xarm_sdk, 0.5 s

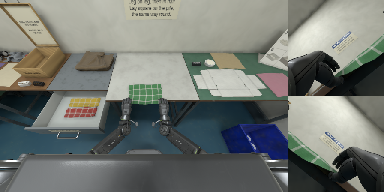R 481 -116 782, 91 6 -41, 40 3 91, 20, tips 13 22 104, 17 55 105, 3 53 105, -10 54 102, -23 57 92. L 482 98 782, 91 -7 -41, -41 3 -91, 22, tips 13 -21 105, 18 -55 105, 4 -57 105, -10 -54 102, -23 -59 92. Base. Head 0 56. Camera 123 0 1388, 56 0 -83, 0 -100 0
right.set_servo_cartesian([480.6, -115.8, 781.9, 113.9, 0.1, 93.7])
right.set_gripper_position(209)
right.move_thumb(12.5, 21.6, 104.5)
right.move_index(17.3, 54.6, 105.1)
right.move_middle(3.2, 53.4, 105.3)
right.move_ring(-10.1, 54.4, 102.0)
right.move_little(-23.1, 56.7, 91.9)
left.set_servo_cartesian([482.0, 98.1, 781.9, -114.1, -0.1, -94.2])
left.set_gripper_position(236)
left.move_thumb(13.1, -20.6, 104.6)
left.move_index(17.6, -54.5, 105.1)
left.move_middle(3.6, -56.6, 104.7)
left.move_ring(-10.2, -54.4, 102.3)
left.move_little(-23.0, -58.8, 92.0)
base.move(0.0, 0.0, 0.0)
head.move(-0.1, 56.0)

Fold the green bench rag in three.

right.set_servo_cartesian([476.1, -115.2, 787.1, 113.9, 0.1, 93.7])
right.set_gripper_position(36)
right.move_thumb(12.6, 30.5, 104.5)
right.move_index(17.3, 47.0, 105.1)
right.move_middle(3.2, 43.9, 105.4)
right.move_ring(-10.1, 44.9, 102.0)
right.move_little(-23.2, 47.2, 91.9)
left.set_servo_cartesian([477.3, 97.3, 786.6, -114.1, -0.1, -94.2])
left.set_gripper_position(66)
left.move_thumb(12.6, -30.1, 104.6)
left.move_index(17.6, -47.0, 105.1)
left.move_middle(3.7, -48.9, 104.8)
left.move_ring(-10.2, -44.8, 102.4)
left.move_little(-23.0, -47.9, 92.0)
base.move(0.1, 0.1, 0.0)
head.move(-0.3, 56.0)
